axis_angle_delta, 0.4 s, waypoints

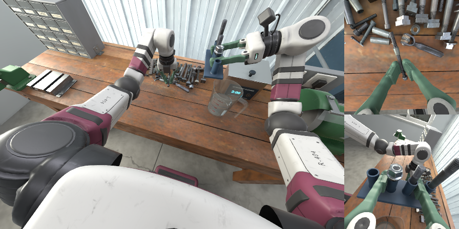R 500 -6 279, -9 93 -36, 99 10 0, 53. L 563 183 62, 1 -4 -100, 27 -96 4, 6. Camera 117 20 505, 48 15 -86, 30 -95 0

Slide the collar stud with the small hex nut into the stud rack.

right position: -0.2 -0.1 0.2; rotation: -0.95 -0.32 -0.06 0.5; gripper: 4.4
left position: -1.3 -2.5 5.0; rotation: -0.81 0.04 0.59 22.5; gripper: 0.0
